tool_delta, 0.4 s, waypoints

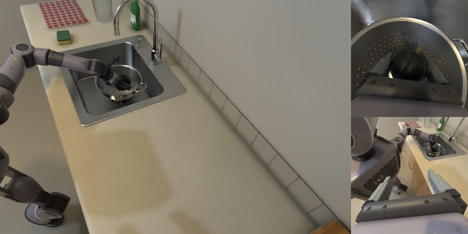R -399 513 161, -19 48 86, 93 -20 32, 94. L -198 860 915, 49 77 41, 64 0 -77, 85. Camera 1691, 7 77 63, 100 -9 0

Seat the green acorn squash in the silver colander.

R500500500500500500500 L492502520500499500490
